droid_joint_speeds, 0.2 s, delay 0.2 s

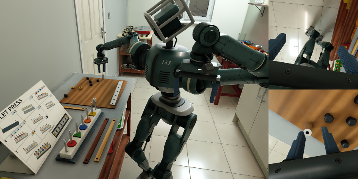R joints 77 132 -102 84 -78 69 -140, 23 -705 100, 1 0 -100, 100 -2 1, 36. L joints 157 66 -120 104 -57 115 -111, 336 350 424, 0 0 -100, 50 -86 0, 110. Torso joints 394. Base. Camera 874 622 740, -61 -64 -47, -74 68 3

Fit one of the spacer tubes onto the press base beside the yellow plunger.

[0.02, -0.01, -0.04, -0.04, 0.01, -0.02, -0.03, 0.68, 0.00, 0.00, 0.00, 0.00, 0.00, 0.00, 0.00, 0.00, 0.000, 0.000, 0.000, 0.00]
